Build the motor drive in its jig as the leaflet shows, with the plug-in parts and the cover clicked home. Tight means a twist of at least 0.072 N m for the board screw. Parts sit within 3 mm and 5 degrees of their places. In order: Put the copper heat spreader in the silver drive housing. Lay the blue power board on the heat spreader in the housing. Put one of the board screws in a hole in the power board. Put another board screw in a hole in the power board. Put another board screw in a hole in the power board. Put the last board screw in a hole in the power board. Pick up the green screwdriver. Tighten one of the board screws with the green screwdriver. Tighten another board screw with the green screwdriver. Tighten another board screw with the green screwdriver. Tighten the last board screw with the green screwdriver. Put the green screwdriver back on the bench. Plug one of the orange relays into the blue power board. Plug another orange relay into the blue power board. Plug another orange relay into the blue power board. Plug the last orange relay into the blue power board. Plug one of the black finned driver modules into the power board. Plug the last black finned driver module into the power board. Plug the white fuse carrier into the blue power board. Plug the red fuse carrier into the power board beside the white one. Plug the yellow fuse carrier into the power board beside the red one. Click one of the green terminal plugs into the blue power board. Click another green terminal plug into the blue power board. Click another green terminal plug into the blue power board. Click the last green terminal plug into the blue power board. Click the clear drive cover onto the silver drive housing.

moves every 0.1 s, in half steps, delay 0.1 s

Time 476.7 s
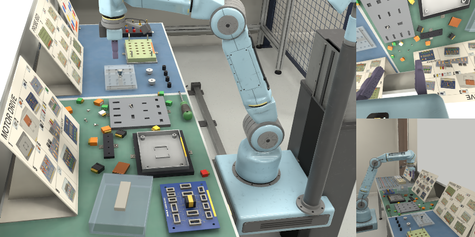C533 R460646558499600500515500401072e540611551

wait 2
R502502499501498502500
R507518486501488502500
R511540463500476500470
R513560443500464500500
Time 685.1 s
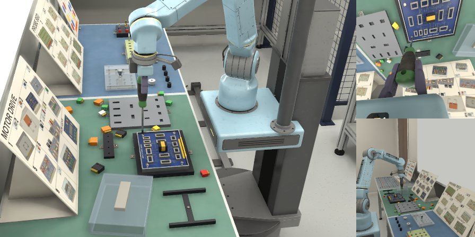C533 R481665540497600500530501404031e546590585

R509500511500398500500e497490525
R507498512500400500500
R507498512500400500500
R502500514500400500500
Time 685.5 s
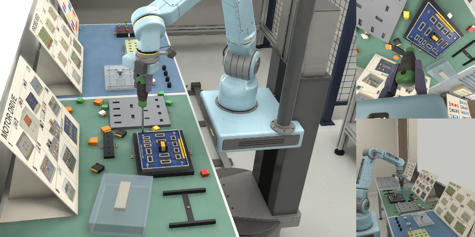C533 R483665542498600498589501454031e545588591

R499500513500400500500
R497500514500400500500
R497498514500404500500
R494498511500406500500
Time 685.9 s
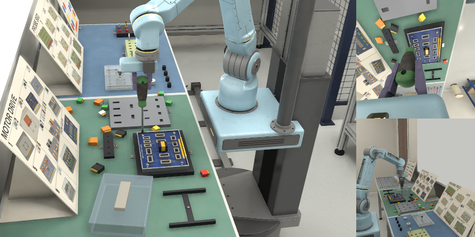C533 R483665545499600497598501519031e542586596

R490500508498404501500e490502506
R490500506498404501500e488502503
R489500505500404500500
R487500505500408500500
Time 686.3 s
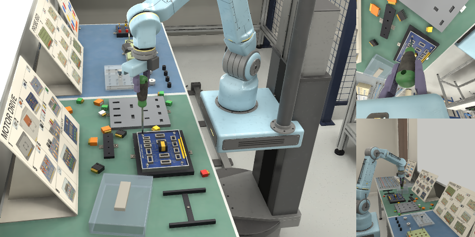C533 R481665547501600498553501584031e540587598

R490500502500426500500
R494498500500448500500
R496500500500476500500
R498500501500492500500
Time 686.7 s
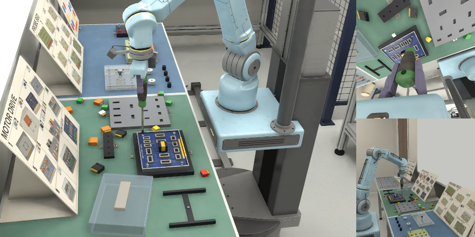C533 R479665548502600499508501600031e537587599

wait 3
R500500500
R500502500
R500504500
R500506500
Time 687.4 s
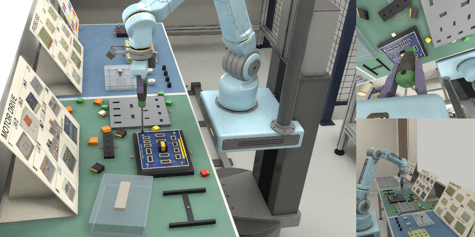C533 R479665548502600499506501600031e536587599

R500508500
R502510499500506500500
R506506500500540500500
R510504498500578500500
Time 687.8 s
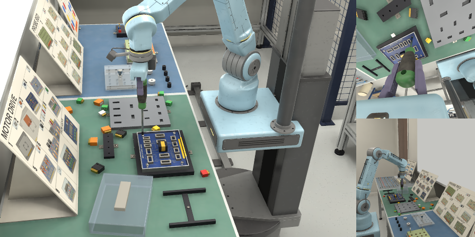C533 R479667548502600499508501600031e536587598

R512504497500596500500
R513504495500600500500
R512504493500598500500e521500487
R509504490500598500500e519502483
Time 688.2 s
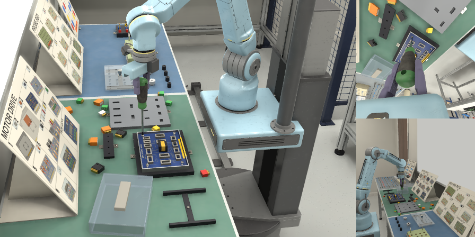C533 R482667547501600497567501574031e539587598

R508504488500598500500e515502483
R505504487500600500500e512502482
R503504486500600500500e511504480
R500504485500600500500e511506478
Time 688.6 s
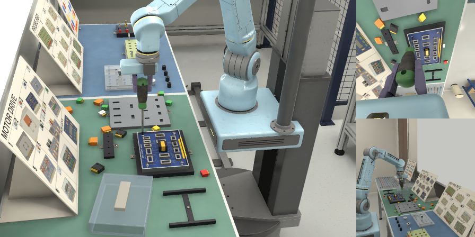C533 R484667545499600497600502509031e543587594

R496504486499602498500e509506475
R495504487499604498500
R493506488500606500500
R491506489500608500500
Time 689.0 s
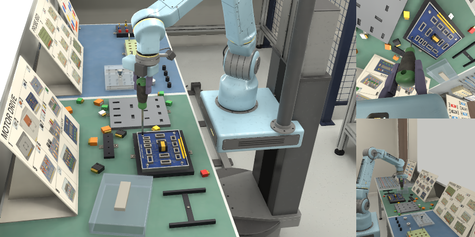C533 R483667542497600498578501438031e545588589

R487506490500612500500
R484506493499612498500
R484506498500612500500e509520459
R485506500500614500500e513520458
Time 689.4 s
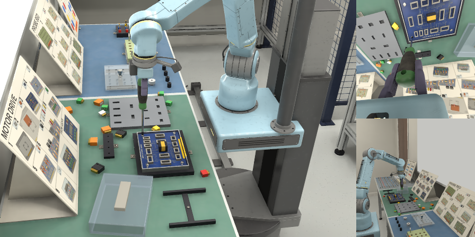C533 R481667540496600500518501402031e546591583

R486506502500614500500e512520460
R485506506500614500500e510520461
R489506509500612500500e513522462
R490506513500614500500
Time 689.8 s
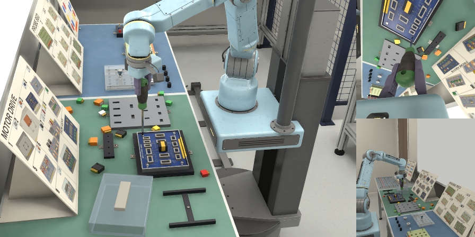C533 R477667541498600503430501429031e549595574

R493506514500614500500
R497506514500612500500
R500506515500612500500
R502506514500614500500e523534451
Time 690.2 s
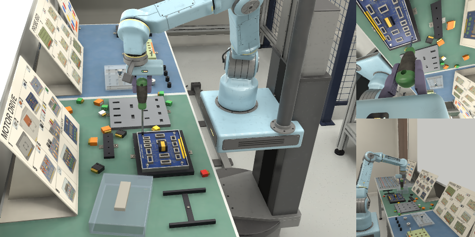C533 R476667544501600502400501505031e552600567

R505506513502614499500
R509506511503614501500
R513506510501612502500
R514506507501612502500
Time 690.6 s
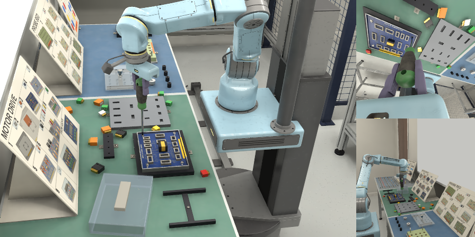C533 R477667547503600500439501579031e556607557

R515506505502614499500
R512506502502588499500
R506506500501544502500
hold
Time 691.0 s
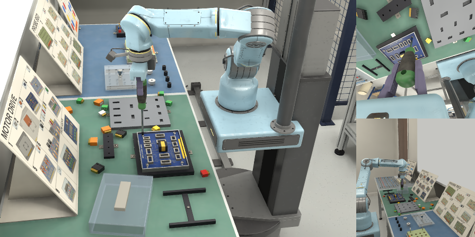C533 R480667548503600498511502599031e560617547

hold
hold
R497496499500494500500
R497488499500484500500
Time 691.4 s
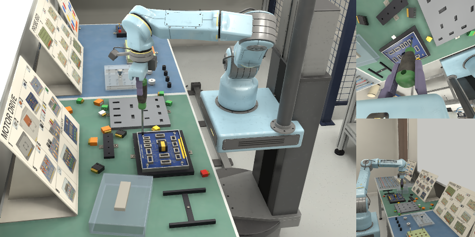C533 R480667548502600498516501599031e561618546

R496488500500470500500
R495494498500452500500
R490498498500426500500
R488498496500400500500
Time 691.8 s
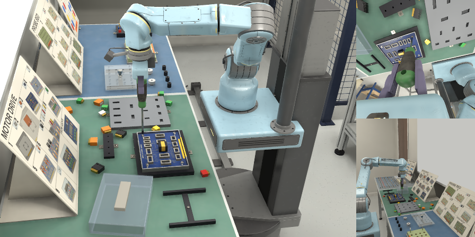C533 R479665547503600500486501599031e559614550

R488498492500390500500
R491500489498392501500
R492498486498390501500
R494498485500390500500
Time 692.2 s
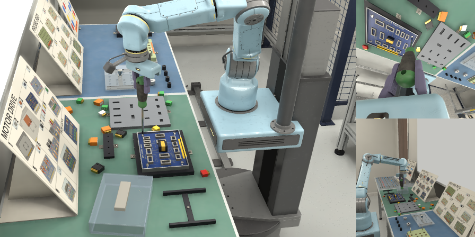C533 R476665545502600501418500557031e555604560

R498500486500390500500
R503498486500388500500
R505498487500390500500
R507500486500392500500e488484529
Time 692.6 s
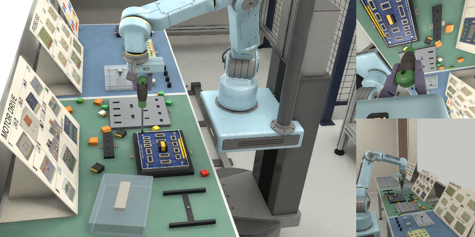C533 R476665542499600502403500476031e551597570

R511500489502392499500
R513500490502388499500
R513498495500390500500
R514498496500388500500
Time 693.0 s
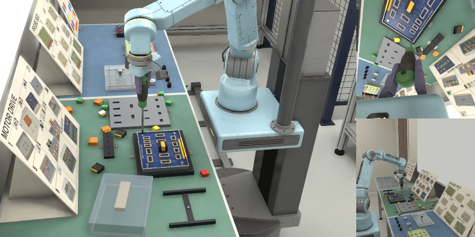C533 R478665540497600502453500412031e548593577

R515500500500388500500
R515500505500392500500
R514498507500392500500e496488528
R512500508500392500500
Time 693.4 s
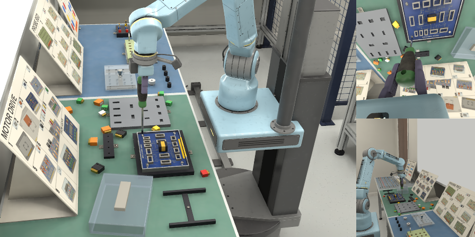C533 R481665540496600499534501406031e546590585

R510500509500396500500
R507500512500400500500
R505498513500400500500
R502498514500400500500
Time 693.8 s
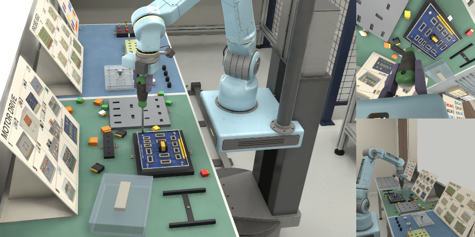C533 R483665543498600497591501458031e545587591

R499500513500400500500
R496500512500402500500
R495500513500402500500
R492498512500402500500e490500508
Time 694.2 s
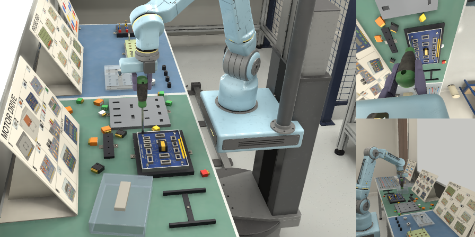C533 R483665545500600497595501532031e542587596

R490500508500404500500e491500504
R490500506498404501500e487502505
R488500507498404501500
R491498504500414500500
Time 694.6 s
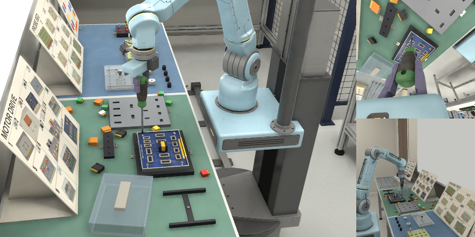C533 R481665547501600498549501587031e539587598

R491500499500432500500
R493500499500458500500
R496500502500482500500
hold
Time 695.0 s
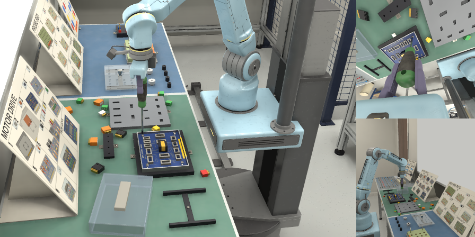C533 R479665548502600499507501600031e537587598

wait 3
R500500500
R500504500
R500508500
R500508500
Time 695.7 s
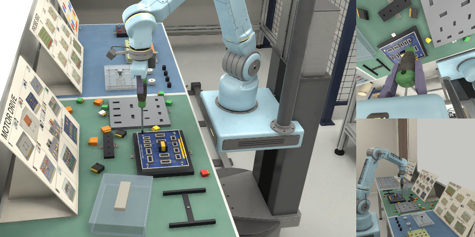C533 R479665548502600499507501600031e536587598

R502508499500506500500
R506506498500540500500
R510504498500578500500
R514504496500596500500
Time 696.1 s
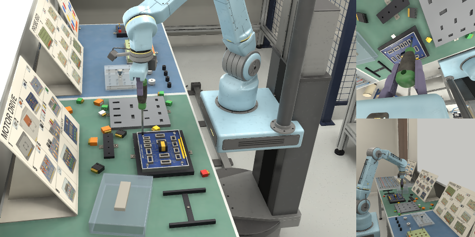C533 R480667548502600499519501598031e537587598

R513504495500596500500
R511504491500596500500
R509504490500598500500e518500482
R508504488500598500500
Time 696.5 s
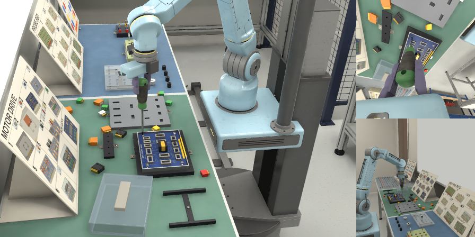C533 R482667547500600497579501561031e540587597

R505504487500598500500
R503504486500598500500
R500504485500598500500
R498504486500600500500
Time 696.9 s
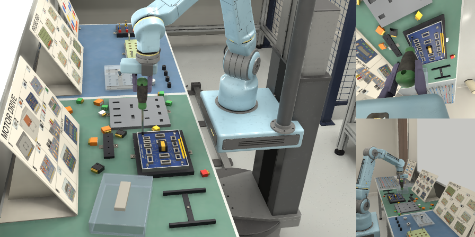C533 R484667544498600497600501491031e544587593

R495504487500604500500
R493504488500606500500e510512468
R489506489500606500500e511514463
R487506490500612500500e510516461
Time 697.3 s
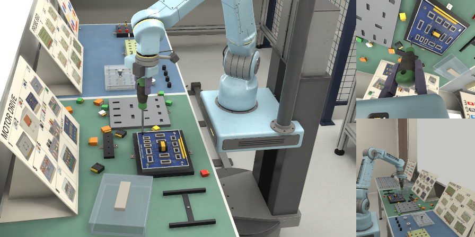C533 R483667542497600498572501431031e546589588

R484506493500614500500e508516462
R486506497500612500500e508516462
R485506500500614500500e510518461
R486506504500612500500e510520461
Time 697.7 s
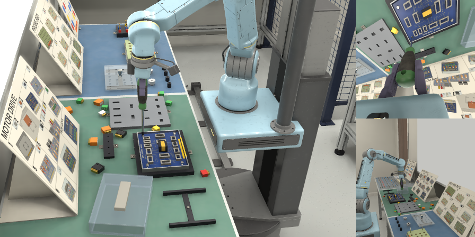C533 R480667540497600501486500401031e548592580

R487506505500612500500
R489506509500612500500
R491506510500612500500
R492506512500612500500
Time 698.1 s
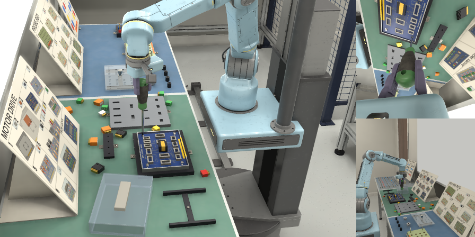C533 R477667541499600502416500446031e550596572

R496506512500614500500e518530454
R500506515501614502500
R504506514501616502500
R505506513500612500500
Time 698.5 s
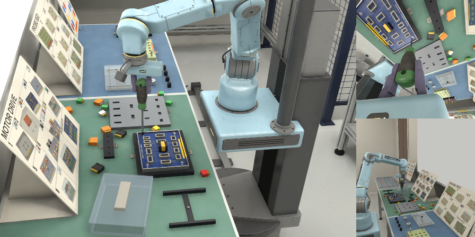C533 R476667544501600502404501527031e553602564

R509506511502610499500
R513506510503614501500
R514506507503616501500
R515506505503612501500
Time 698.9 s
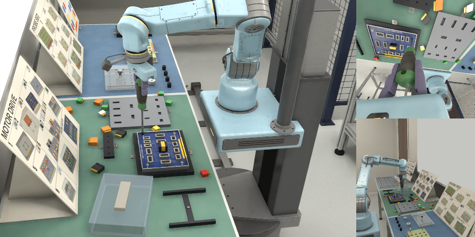C533 R478667547503600500457502590031e557609554

R512506502501588502500
R506506500501542502500
hold
hold
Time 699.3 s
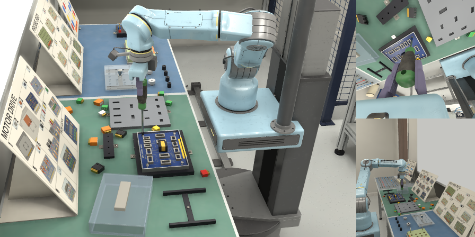C533 R480667548502600498516502599031e560618546

R499496498501494502500
R497488499501484502500
R496486500500470500500
R495494498500456500500
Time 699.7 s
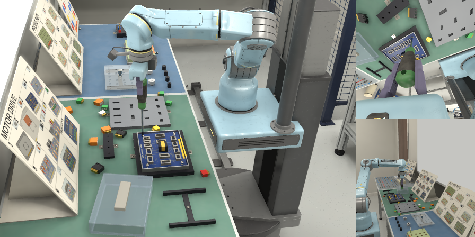C533 R480666547502600499513501599031e561617547

R490500498500430500500
R490500496500408500500
R489498494500398500500
R491498489500396500500
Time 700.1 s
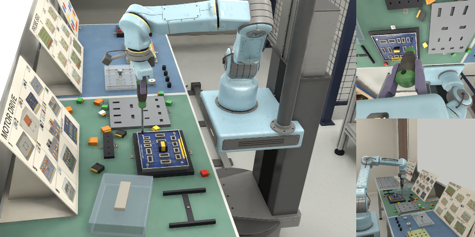C533 R478665547502600500461501592031e558609554

R493498488500396500500
R495498487499398498500
R496498486499396498500
R498500486500396500500e483478533
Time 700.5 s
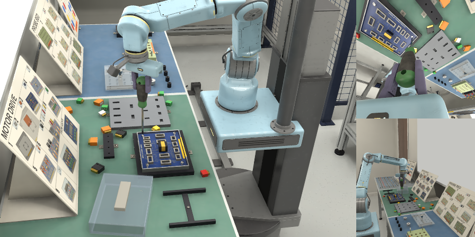C533 R476665545501600502407500537031e553601564

R503500486500396500500e489480531
R507500486500394500500e488480533
R509498490500398500500e489480535
R510498492500396500500e490482532
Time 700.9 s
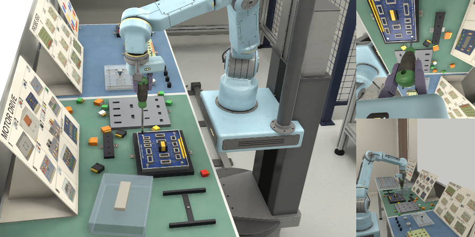C533 R476665542499600503405500469031e550596572

R510500494500398500500
R513500495500396500500
R514498496500396500500
R515500500500394500500
